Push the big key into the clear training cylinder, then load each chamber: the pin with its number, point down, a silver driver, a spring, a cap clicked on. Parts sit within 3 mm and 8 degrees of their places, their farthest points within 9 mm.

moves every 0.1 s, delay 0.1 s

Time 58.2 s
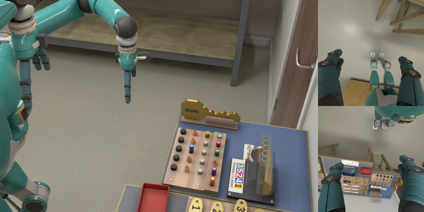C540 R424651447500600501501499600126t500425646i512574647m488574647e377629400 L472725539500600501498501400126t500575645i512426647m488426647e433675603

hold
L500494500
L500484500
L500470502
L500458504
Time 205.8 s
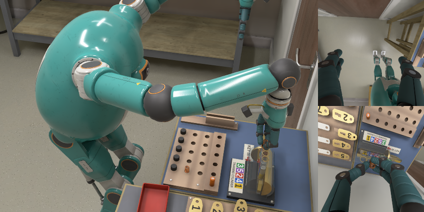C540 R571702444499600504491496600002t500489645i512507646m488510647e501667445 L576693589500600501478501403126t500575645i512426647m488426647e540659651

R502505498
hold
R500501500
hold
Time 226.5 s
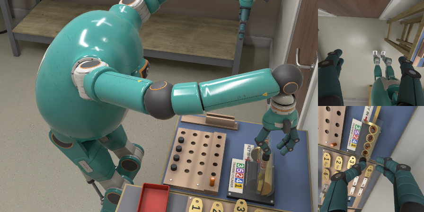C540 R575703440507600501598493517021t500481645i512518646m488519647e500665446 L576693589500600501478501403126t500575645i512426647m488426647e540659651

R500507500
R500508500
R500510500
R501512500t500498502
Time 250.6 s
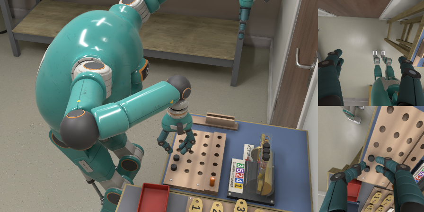C540 R511734468501600500599499517021t500480645i512518647m488518647e451670424 L576693589500600501478501403126t500575645i512426647m488426647e540658651

R500506500
hold
hold
R500500500
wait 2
R500505500
R500509500501500500500t500502500i500499500m500498500
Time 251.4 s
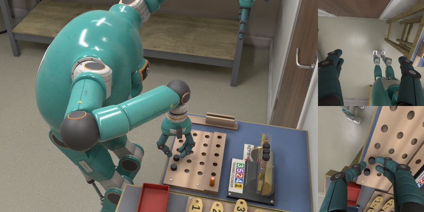C540 R511736469501600500599499517021t500480645i512518647m488518647e451670424 L576693589500600501478501403126t500575645i512426647m488426647e540658651

R499511500t500503499i500498499m500497499
R500509500t500503500i500497500m500497500
R500506500t500504500i500495500m500495500
R500503500
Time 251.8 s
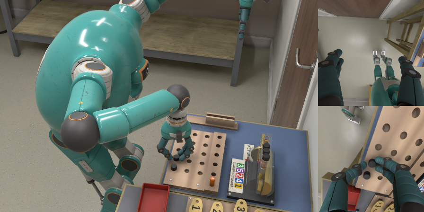C540 R511740469501600500599499517016t500483645i512516646m488516646e452671424 L576693589500600501478501403126t500575645i512426647m488426647e540658651

R500503500t500498500i500496500m500495500
Rt500501500i500499500m500499500
Rt500504499i500498499m500497499
R499502500t500506499i500497499
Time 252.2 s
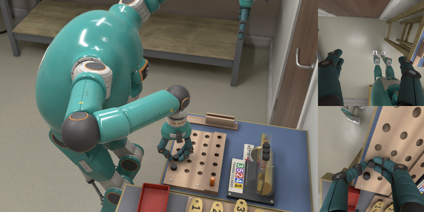C540 R511740469501600500599499517014t500483645i512514647m488513647e452671424 L576693589500600501478501403126t500575645i512426647m488426647e540658651

R500496500m500497498
R501489499t500505498i500496498m500495498
R504477498i500495498
R509467498e503491503
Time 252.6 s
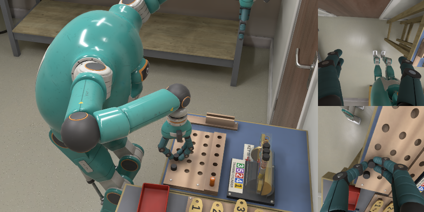C540 R511737468501600501599499517011t500485645i512513646m488513646e451670424 L576693589500600501478501403126t500575645i512426647m488426647e540658651

R517459496i500496499
R526456494
R534459493
R539462492499500500500
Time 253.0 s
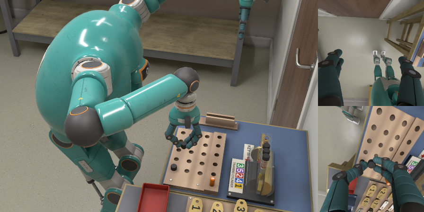C540 R520719466501600501599499517011t500485645i512513646m488513646e459666426 L576693589500600501478501403126t500575645i512426647m488426647e540658651

R543467491
R546471490
R549475489
R551479489500500499500e539494518
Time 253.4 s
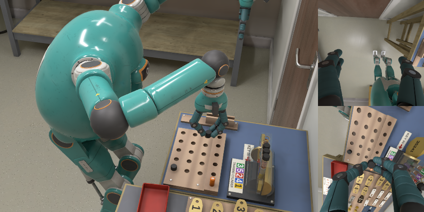C540 R539705462501600501599499517011t500485645i512513646m488513646e476664431 L576693589500600501478501403126t500575645i512426647m488426647e540658651

R552485489e539494521
R552489489e539496524
R551496489499500499500e539500526
R547503489e535503526
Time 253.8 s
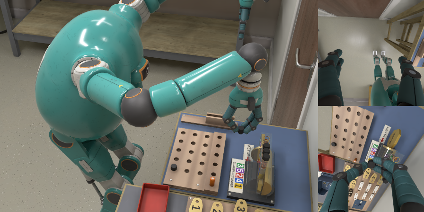C540 R560699457501600501599499517011t500485645i512513646m488513646e493663441 L576693589500600501478501403126t500575645i512426647m488426647e540658651

R534510492
R520516495
R509513497
R502506498
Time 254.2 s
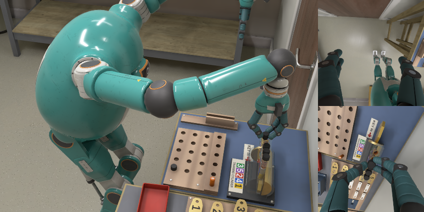C540 R573704454501600501599499517011t500485645i512513646m488513646e501665447 L576693589500600501478501403126t500575645i512426647m488426647e540658651

hold
hold
hold
R501501500
R501503500
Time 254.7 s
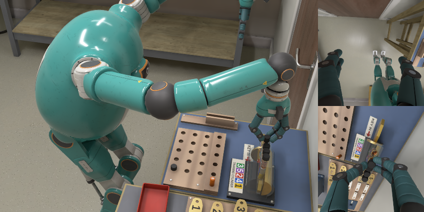C540 R573704454502600501598498517011t500485645i512513646m488513646e501665446 L576693589500600501478501403126t500575645i512426647m488426647e540658651

R501504500
R500505500
R500505500
R500504500
